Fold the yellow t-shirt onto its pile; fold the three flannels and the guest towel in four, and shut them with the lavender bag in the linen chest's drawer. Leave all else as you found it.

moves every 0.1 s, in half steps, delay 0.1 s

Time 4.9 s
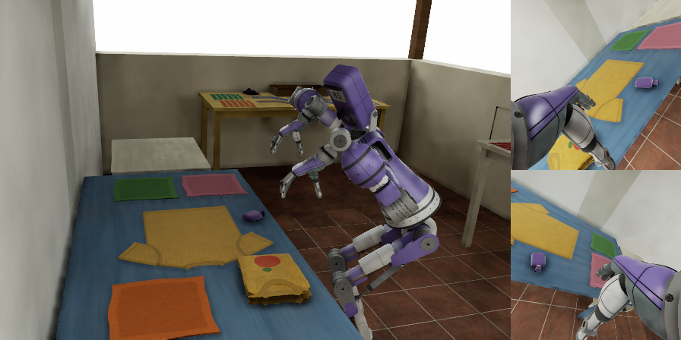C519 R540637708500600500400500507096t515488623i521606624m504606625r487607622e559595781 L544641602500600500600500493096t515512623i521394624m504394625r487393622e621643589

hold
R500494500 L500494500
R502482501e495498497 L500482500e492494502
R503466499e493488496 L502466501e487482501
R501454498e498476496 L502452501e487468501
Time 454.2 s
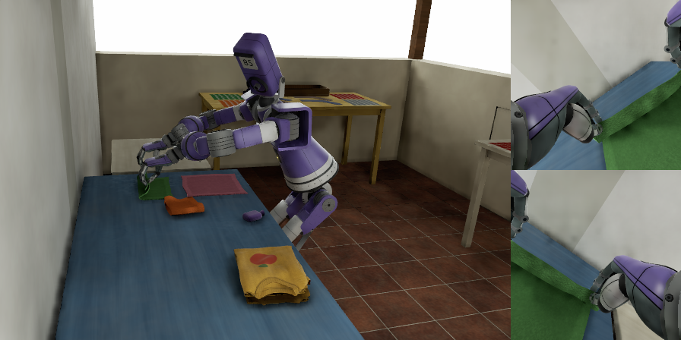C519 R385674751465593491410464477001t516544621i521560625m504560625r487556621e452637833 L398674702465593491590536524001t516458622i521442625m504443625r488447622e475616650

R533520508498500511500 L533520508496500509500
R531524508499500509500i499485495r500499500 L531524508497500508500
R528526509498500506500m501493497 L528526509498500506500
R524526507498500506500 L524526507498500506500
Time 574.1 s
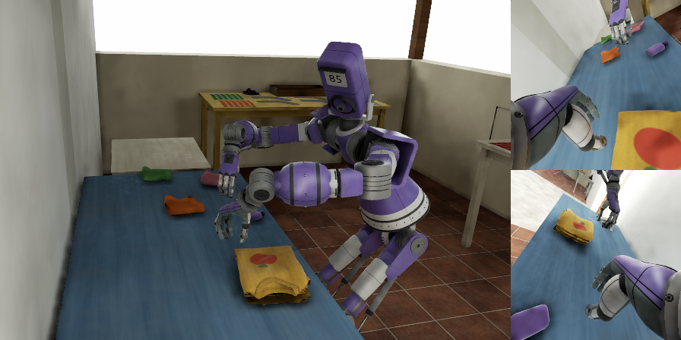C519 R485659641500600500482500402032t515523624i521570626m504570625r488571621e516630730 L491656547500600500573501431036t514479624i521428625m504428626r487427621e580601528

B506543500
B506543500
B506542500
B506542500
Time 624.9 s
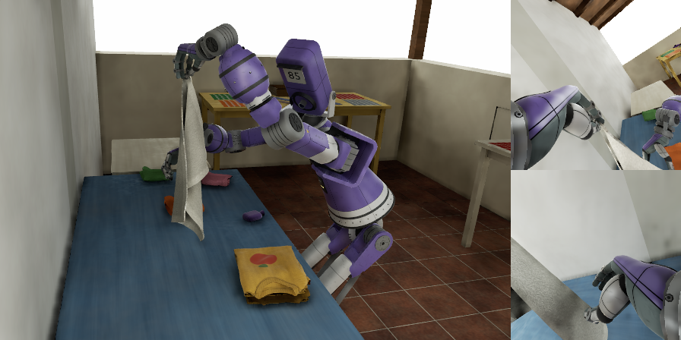C519 R441634624523547414403500474045t515517624i521576625m504577625r488577622e485636736 L450549600468587539555550433000t514453622i525446626m505448624r487451622e521577560

hold
hold
hold
hold
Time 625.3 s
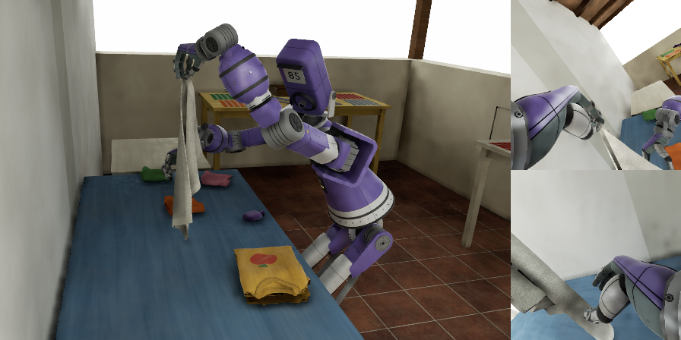C519 R441634624523547414403500474045t515517624i521576625m504577625r488577622e485636736 L450549599468587539556550434000t514453622i525446626m505448624r487451622e521577560

hold
hold
hold
hold
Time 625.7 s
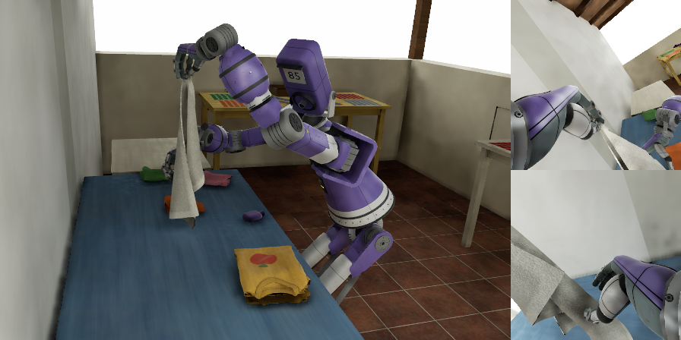C519 R441634624523547414403500474045t515517624i521576625m504577625r488577622e485636736 L450549599468587539556550434000t514453622i525446626m505448624r487451622e521577560

hold
hold
hold
hold
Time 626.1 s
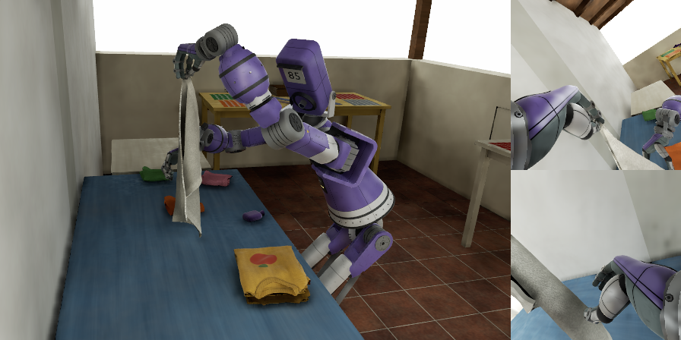C519 R441634624523547414403500474045t515517624i521576625m504577625r488577622e485636736 L450549599468587539556550434000t514453622i525446626m505448624r487451622e521577560

hold
hold
hold
hold
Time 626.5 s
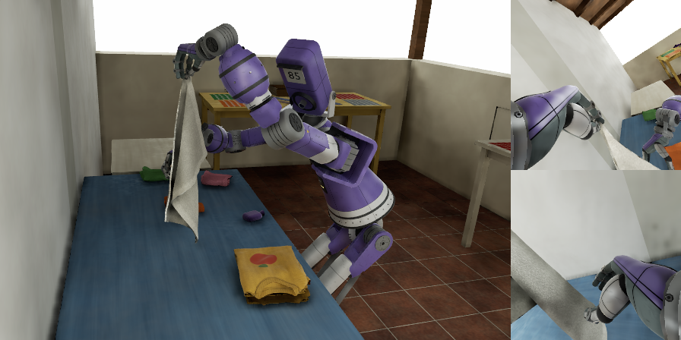C519 R441634624523547414403500474045t515517624i521576625m504577625r488577622e485636736 L450549599468587539556550434000t514453622i525446626m505448624r487451622e521577560

hold
hold
hold
hold
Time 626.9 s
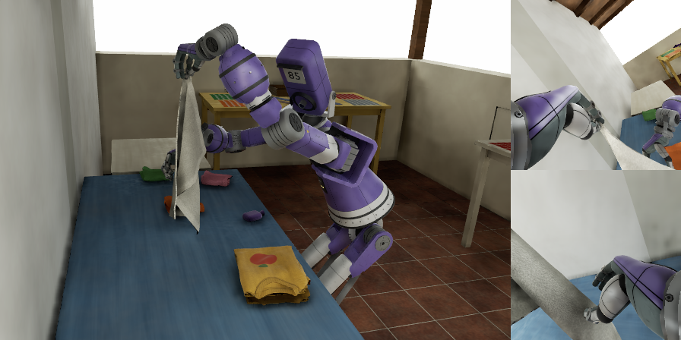C519 R441634624523547414403500474045t515517624i521576625m504577625r488577622e485636736 L450549599468587539556550434000t514453622i525446626m505448624r487451622e521577560

hold
hold
hold
hold
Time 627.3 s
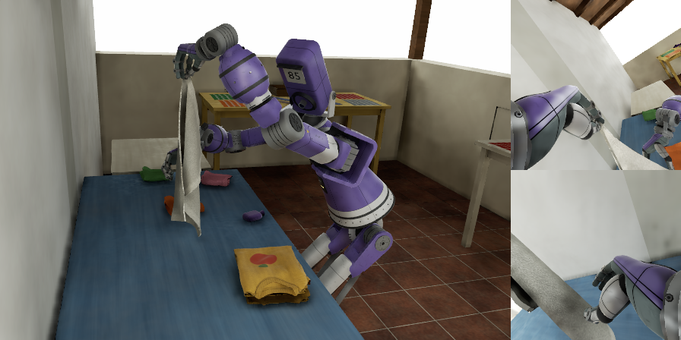C519 R441634624523547414403500474045t515517624i521576625m504577625r488577622e485636736 L450549599468587539556550434000t514453622i525446626m505448624r487451622e521577560

hold
hold
hold
hold
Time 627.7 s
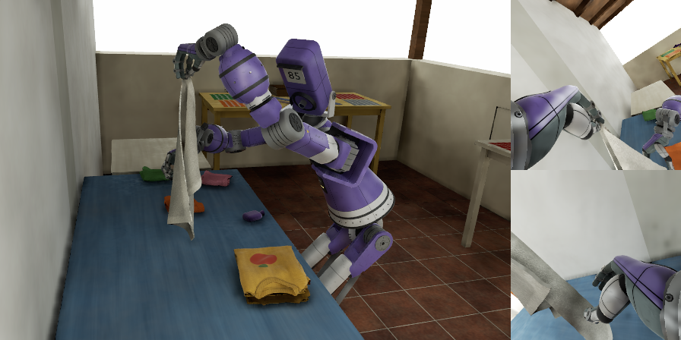C519 R441634624523547414403500474045t515517624i521576625m504577625r488577622e485636736 L450549599468587539556550434000t514453622i525446626m505448624r487451622e521577560

hold
hold
hold
hold
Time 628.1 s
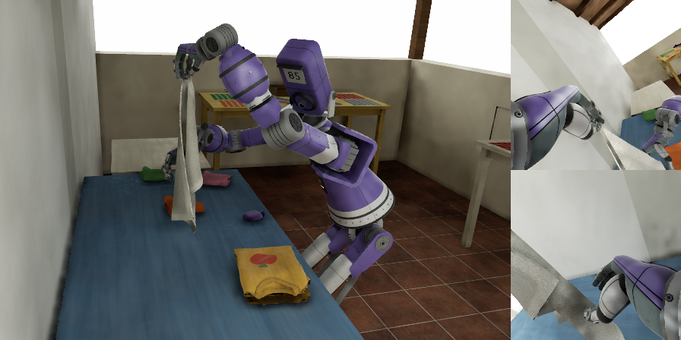C519 R441634624523547414403500474045t515517624i521576625m504577625r488577622e485636736 L450549599468587539556550434000t514453622i525446626m505448624r487451622e521577560

hold
hold
hold
hold
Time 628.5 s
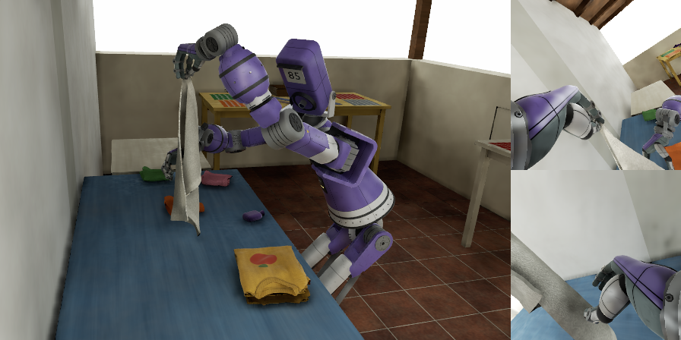C519 R441634624523547414403500474045t515517624i521576625m504577625r488577622e485636736 L450549599468587539556550434000t514453622i525446626m505448624r487451622e521577560

hold
hold
hold
hold
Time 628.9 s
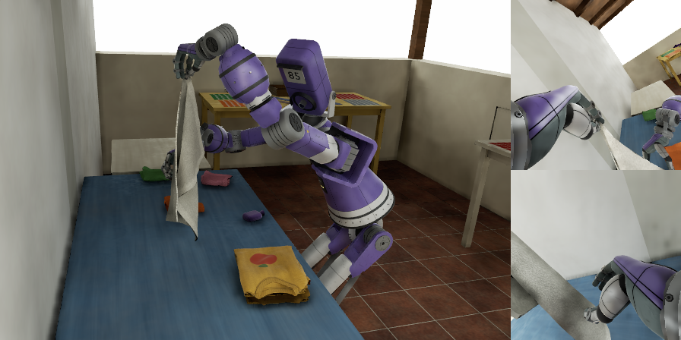C519 R441634624523547414403500474045t515517624i521576625m504577625r488577622e485636736 L450549599468587539556550434000t514453622i525446626m505448624r487451622e521577560

hold
hold
hold
hold
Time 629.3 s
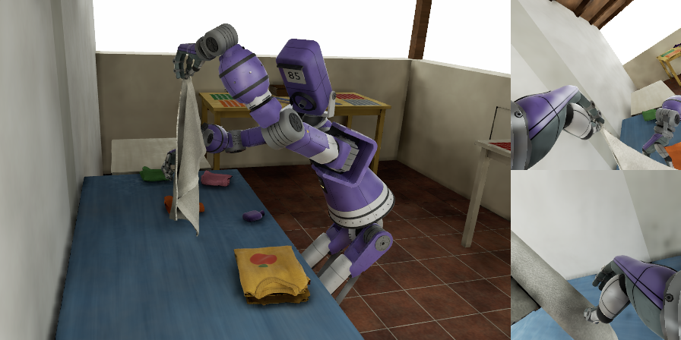C519 R441634624523547414403500474045t515517624i521576625m504577625r488577622e485636736 L450549599468587539556550434000t514453622i525446626m505448624r487451622e521577560

hold
hold
hold
hold
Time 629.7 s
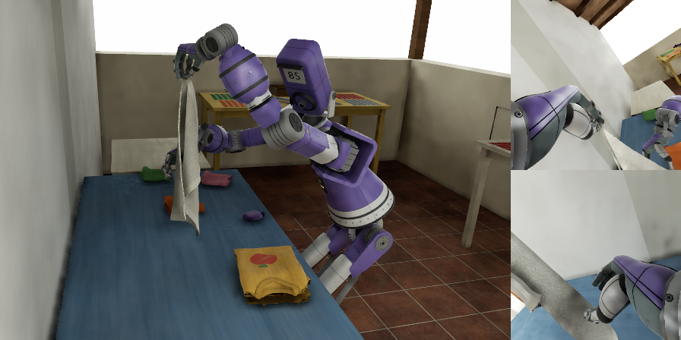C519 R441634624523547414403500474045t515517624i521576625m504577625r488577622e485636736 L450549599468587539556550434000t514453622i525446626m505448624r487451622e521577560

hold
hold
hold
hold
